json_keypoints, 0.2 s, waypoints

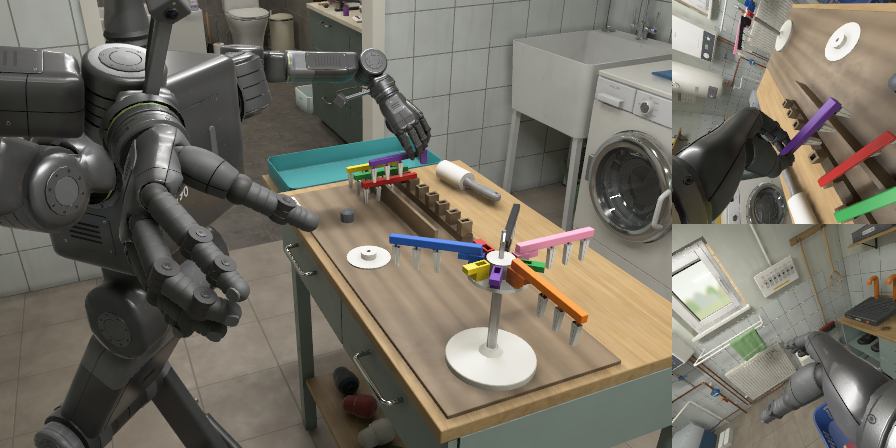R 419 -376 508, 91 4 -42, 8 -99 8, 96, tips 15 -12 123, 21 106 124, 4 106 125, -13 107 122, -28 104 102. L 178 674 153, 30 28 -91, -68 74 0, 8, tips 15 -34 124, 21 -57 126, 4 -57 125, -12 -53 122, -28 -54 109. Base. Camera 617 -690 724, -38 80 -47, 91 41 -3
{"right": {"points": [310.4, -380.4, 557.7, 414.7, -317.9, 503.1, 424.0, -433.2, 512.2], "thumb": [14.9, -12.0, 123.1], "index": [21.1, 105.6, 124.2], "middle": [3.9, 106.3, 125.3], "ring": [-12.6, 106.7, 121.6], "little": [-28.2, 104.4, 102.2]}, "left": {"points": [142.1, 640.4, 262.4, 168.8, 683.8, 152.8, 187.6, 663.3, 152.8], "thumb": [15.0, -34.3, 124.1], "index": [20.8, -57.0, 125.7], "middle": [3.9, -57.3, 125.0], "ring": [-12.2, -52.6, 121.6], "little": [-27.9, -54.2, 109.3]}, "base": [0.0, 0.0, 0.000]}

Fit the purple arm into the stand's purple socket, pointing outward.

{"right": {"points": [310.4, -380.4, 557.7, 414.7, -317.9, 503.1, 424.0, -433.1, 512.2]}, "left": {"points": [155.9, 616.2, 275.5, 185.6, 655.1, 165.4, 199.5, 640.7, 165.9], "thumb": [15.8, -44.1, 121.3], "index": [20.3, -50.9, 123.4], "middle": [4.1, -54.9, 123.9], "ring": [-12.1, -52.6, 121.3], "little": [-27.8, -54.9, 109.3]}}
